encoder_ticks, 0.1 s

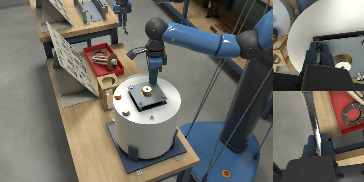R joints 63 25 66 0 -91 -136, 309 -663 930, -1 0 -100, 95 -30 -1, 13. L joints -38 27 76 0 -103 -169, 486 -102 1007, 0 0 -100, 46 89 0, 12. Torso joints 836. Base. Camera 955 527 1691, -38 -61 -69, -85 52 1
2762,2327,2803,2045,1013,506,13,1614,2356,2916,2047,872,122,12,836,0,0,2048

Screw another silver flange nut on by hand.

2763,2328,2803,2045,1012,506,0,1612,2355,2916,2046,871,127,27,836,0,0,2048
